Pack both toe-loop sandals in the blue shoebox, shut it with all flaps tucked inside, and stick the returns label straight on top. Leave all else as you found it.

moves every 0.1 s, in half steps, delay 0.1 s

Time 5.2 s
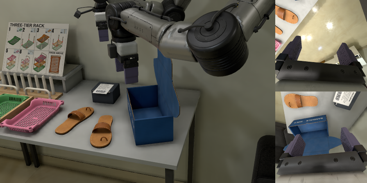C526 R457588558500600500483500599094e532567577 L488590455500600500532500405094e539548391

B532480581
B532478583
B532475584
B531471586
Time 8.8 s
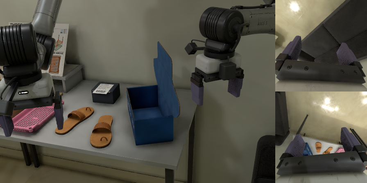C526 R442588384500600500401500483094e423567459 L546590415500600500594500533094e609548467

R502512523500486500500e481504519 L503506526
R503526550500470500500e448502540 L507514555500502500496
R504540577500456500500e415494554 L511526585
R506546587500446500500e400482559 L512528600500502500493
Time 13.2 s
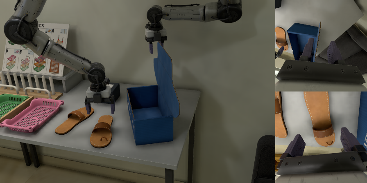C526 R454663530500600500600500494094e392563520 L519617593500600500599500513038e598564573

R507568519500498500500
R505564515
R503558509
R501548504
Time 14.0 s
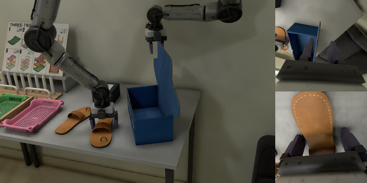C526 R455683534500600500600500495094e407572523 L519617593500600500599500513038e598564573

R500500500500500500460
R500500500500500500460
R500500500500500500460
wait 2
R500500500500500500460
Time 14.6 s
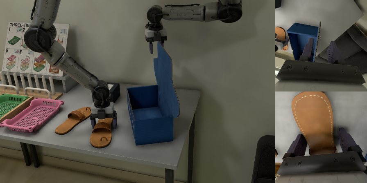C526 R455683534500600500600500495080e407572523 L519617593500600500599500513038e598564573

R500500500500500500490
R500500500500500500490
R500500500500500500490
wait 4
R500476500
R502450499
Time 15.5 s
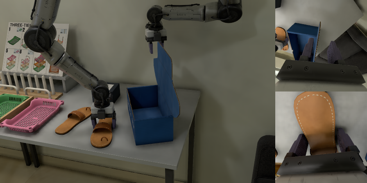C526 R455681534500600500600500495078e405571523 L519617593500600500599500513038e598564573

R500430500
R504422501
R520414503500496500500
R539410507500494500500
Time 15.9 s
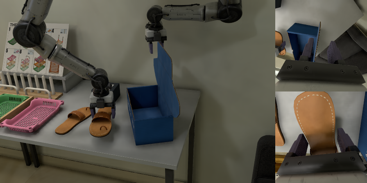C526 R456667534500600500600500495078e398567523 L519617593500600500599500513038e598564573

R555412512500492500500
R564420513500492500500
R578430515500490500500
R587444518500490500500
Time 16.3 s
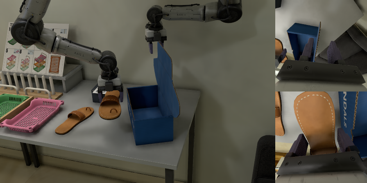C526 R468649536500600500600500501078e395565524 L519617593500600500599500513038e598564573

R597464520500490500500
R599484522498490501500
R599504522498490501500
R594518519499492498500
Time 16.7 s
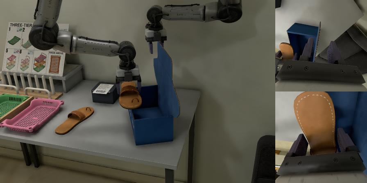C526 R488643541499600500600501509078e408571529 L519617593500600500599500513038e598564573

R575520513499494498500
R551516511500496500500e552512513
R524508508
R508502504
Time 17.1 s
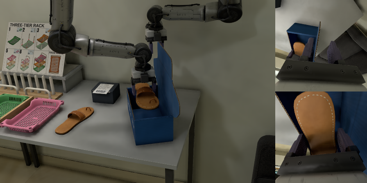C526 R502647544500600500599500513078e425577532 L519617593500600500599500513038e598564573

hold
hold
R503524501
R504550501
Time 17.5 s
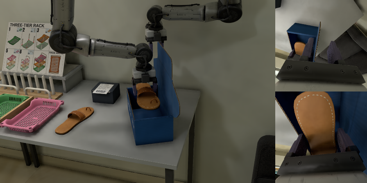C526 R502648544500600500599500513078e425577532 L519617593500600500599500513038e598564573

R506570500
R506578500
R504582501
R504580501
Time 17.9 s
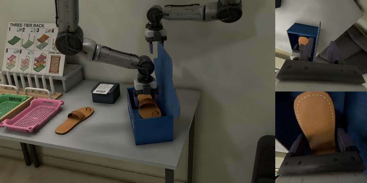C526 R504666544500600500599500513078e434579530 L519617593500600500599500513038e598564573

R504574501
R504566499
R502550499
R500536500500500500513
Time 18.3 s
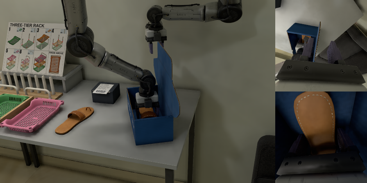C526 R504680544500600500599500513078e444581529 L519617593500600500599500513038e598564573

R500518500
hold
hold
hold
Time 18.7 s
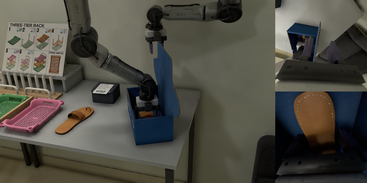C526 R505682544500600500599500513091e446581529 L519617593500600500599500513038e598564573

hold
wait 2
R500474500
R498442501
R496416501
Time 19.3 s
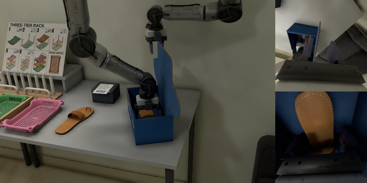C526 R505679544500600500599500513091e444581529 L519617593500600500599500513038e598564573

R496400499
R498390501
R496390499
R481398500500502500500
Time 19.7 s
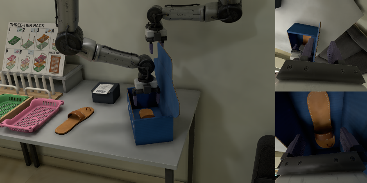C526 R504654544500600500599500513091e429578532 L519617593500600500599500513038e598564573

R459410498500504500500
R427436497500510500500
R403464497500516500500
R392492496498518501500
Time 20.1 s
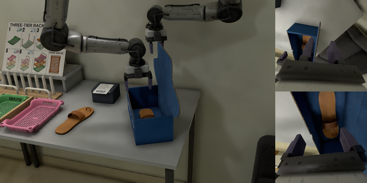C526 R493641543500600500600500507091e417574532 L519617593500600500599500513038e598564573

R390510495498520501500
R392520494500520500500
R392526496500520500503
R392530496500520500500
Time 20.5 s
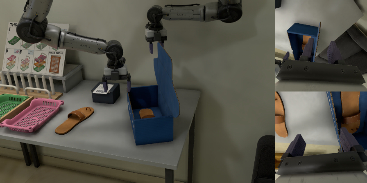C526 R467644542500600500600500491091e394562530 L519617593500600500599500513038e598564573

R393532498500520500500
R394532494500520500500
R394530496500520500500
R394530496500520500500
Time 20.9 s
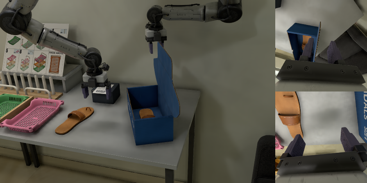C526 R447650541500600500598500478094e385555527 L519617593500600500599500513038e598564573

R392530496501520502500
R395530497501520502500
R401530497500518500500
R419526499500514500500
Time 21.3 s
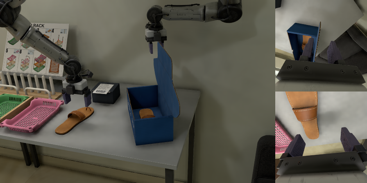C526 R425656541500600500593500463094e377547525 L519617593500600500599500513038e598564573

R442518498500510500500
R471508498500506500500
R489502500
hold
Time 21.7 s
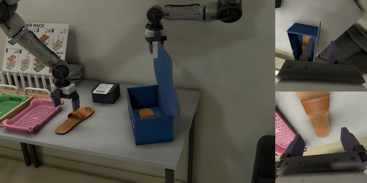C526 R414659540500600500590500457094e374543524 L519617593500600500599500513038e598564573

hold
R503524503
R504548505
R505564507
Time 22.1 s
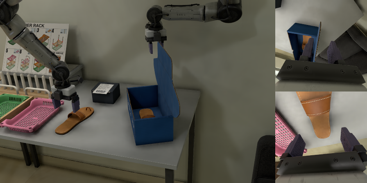C526 R414664541500600500590500457094e377547525 L519617593500600500599500513038e598564573

R501568504
R499564503
R501556502
R501548502
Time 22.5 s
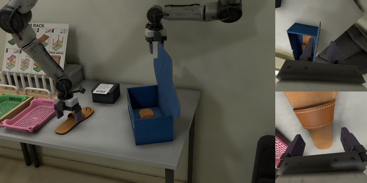C526 R414678542500600500590500457094e386556528 L519617593500600500599500513038e598564573

R501538502
R500520500
hold
R500500500500498500500
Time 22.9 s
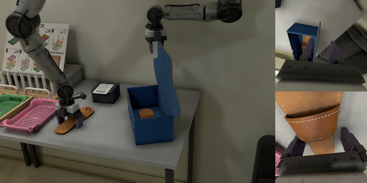C526 R415683542500600500590500457094e391560529 L519617593500600500599500513038e598564573

R500500500500498500460
R501500502500500500460
R500500500500500500460
R500500500500500500460
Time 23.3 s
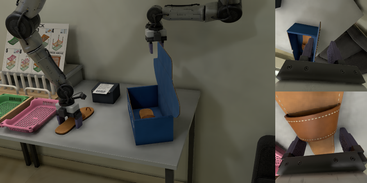C526 R414683542500600500591500458079e391560529 L519617593500600500599500513038e598564573

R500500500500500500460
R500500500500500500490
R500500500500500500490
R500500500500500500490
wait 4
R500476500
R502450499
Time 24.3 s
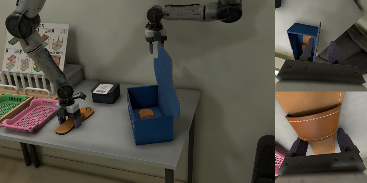C526 R414683542500600500591500458078e391560529 L519617593500600500599500513038e598564573

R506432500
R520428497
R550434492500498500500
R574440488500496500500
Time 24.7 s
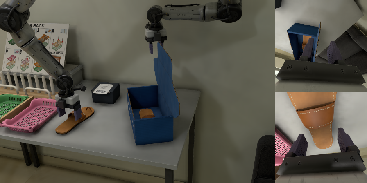C526 R417670542500600500591500458079e382552527 L519617593500600500599500513038e598564573

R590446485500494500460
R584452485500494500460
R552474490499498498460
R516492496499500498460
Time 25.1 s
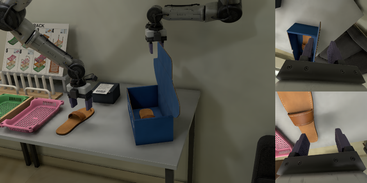C526 R433658539500600500592501461068e381551525 L519617593500600500599500513038e598564573

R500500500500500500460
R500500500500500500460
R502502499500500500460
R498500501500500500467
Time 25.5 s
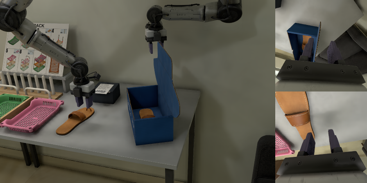C526 R435657538500600500592500462028e381551525 L519617593500600500599500513038e598564573

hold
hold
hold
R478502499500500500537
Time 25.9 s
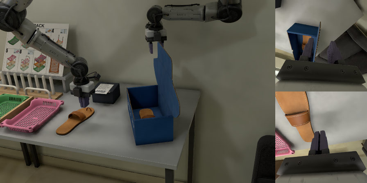C526 R435657538500600500592500462000e381551525 L519617593500600500599500513038e598564573

R453506500500502500540
R426508501500504500540
R418508502500504500540
R430508500500502500540
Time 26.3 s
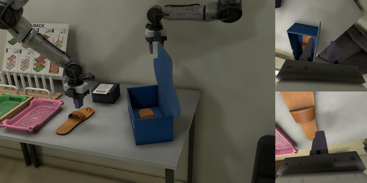C526 R426658539500600500592500460000e378548524 L519617593500600500599500513038e598564573

R449506501500502500540
R475504501500500500540
R492500501500500500540
R499500498500500500540
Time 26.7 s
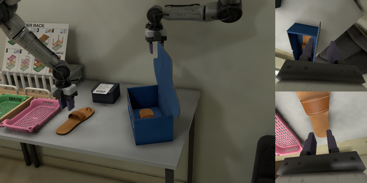C526 R415660539500600500591500459034e375544523 L519617593500600500599500513038e598564573

R502500499500500500540
R500500500500500500540
R500500500500500500533
R500500500
